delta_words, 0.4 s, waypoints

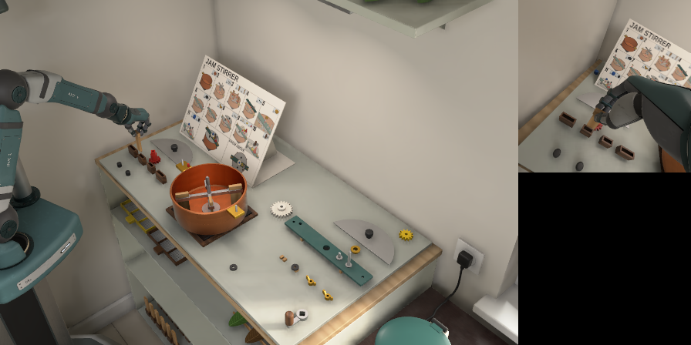R -448 1126 1582, -18 96 23, 78 0 63, 5, tips 15 38 124, 24 57 126, 7 58 125. Base. Camera 1270, -2 64 77, 100 4 0

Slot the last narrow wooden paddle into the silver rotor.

R right 72 up 37 near 122 tipaway 1 cw 13 tipright 1 close 5t502519492i498489496m499490496 B500500500
